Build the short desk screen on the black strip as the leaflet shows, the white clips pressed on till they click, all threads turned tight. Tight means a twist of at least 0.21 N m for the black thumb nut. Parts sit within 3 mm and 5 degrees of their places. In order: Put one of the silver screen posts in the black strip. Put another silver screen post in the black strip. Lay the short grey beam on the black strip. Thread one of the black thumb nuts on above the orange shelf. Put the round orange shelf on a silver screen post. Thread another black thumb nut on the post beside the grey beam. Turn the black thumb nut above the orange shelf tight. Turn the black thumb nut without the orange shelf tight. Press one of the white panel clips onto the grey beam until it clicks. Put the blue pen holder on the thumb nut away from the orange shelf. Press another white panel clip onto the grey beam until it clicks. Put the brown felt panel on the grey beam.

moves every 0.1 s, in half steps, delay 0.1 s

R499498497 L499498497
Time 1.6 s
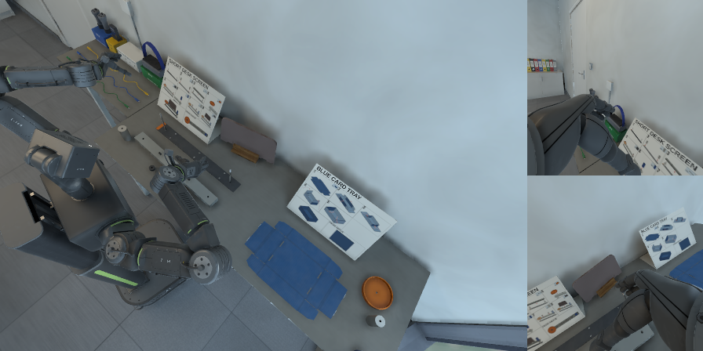C560 R457714384473558577595527514080t513490603i518589604m503590605r489590602l476588586e486690284 L384687471559564549555513418081t513510603i518411604m503411605r489410602l476412586e300668406

L501498498500502500500
L513498502498508504500
L532500507495518509500e512506538
R498500499 L555502515494530517500e523512565
L576504523491542522500e531526594
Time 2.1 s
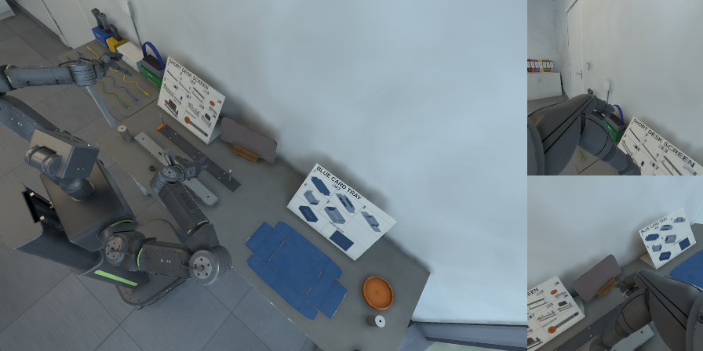C560 R457714384473558577595527514080t513490603i518589604m503590605r489590602l476588586e486690284 L385687471559565547553513416081t513510603i518411604m503411605r489410602l476412586e301668408

L587508531488554523500e539542614
L590516543485564521500e543566627
L579528560482570518500e542594634
L558546585483572512500e539626630
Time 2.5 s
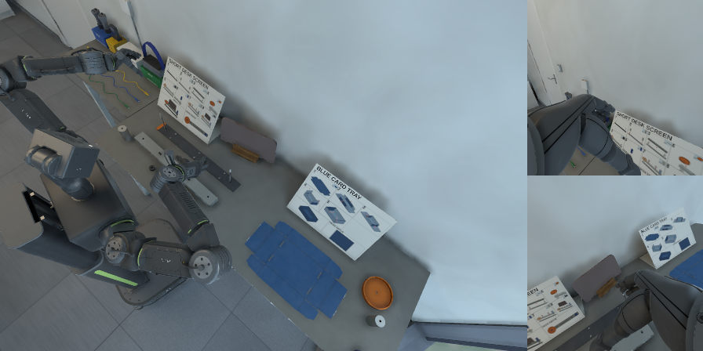C560 R457715384473558577595527513080t513490603i518589604m503590605r489590602l476588586e486690284 L400689475559577524524512404081t513510603i518411604m503411605r489410602l476412586e307673425

L521568614483568503500e531654615
L475600642485558495500e516678589
L420638661488544489500e498696557
Re501500498 L361678667491528487500e478696520
